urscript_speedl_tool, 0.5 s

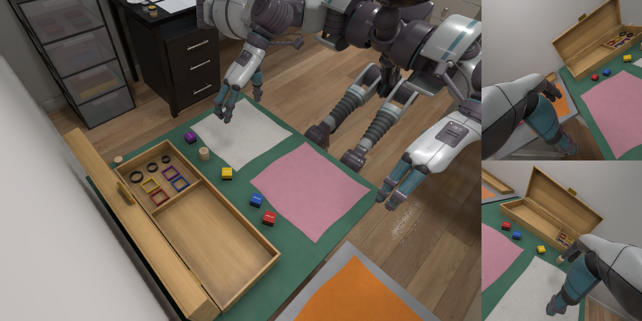R 15 531 627, 0 100 0, -73 0 -68, 109, tips 21 -7 153, 30 122 155, 6 123 154. L 355 478 331, 0 100 0, 75 0 66, 109, tips 22 7 153, 30 -122 155, 6 -123 154. Base. Camera 675, 2 78 62, 100 -2 0

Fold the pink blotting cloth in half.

speedl(in_tool([0.209, -0.028, 0.103, -0.02, -0.02, -0.07]), a=5) # right
rq_move(104) # right
set_thumb([0.000, 0.034, 0.000]) # right
set_index([0.000, -0.034, 0.000]) # right
set_middle([0.000, -0.035, 0.000]) # right
speedl(in_tool([0.090, -0.044, 0.169, 0.02, -0.03, 0.13]), a=5) # left
rq_move(105) # left
set_thumb([0.000, -0.034, 0.000]) # left
set_index([0.000, 0.036, 0.000]) # left
set_middle([0.000, 0.035, 0.000]) # left
set_base([0.000, 0.000, 0.000])
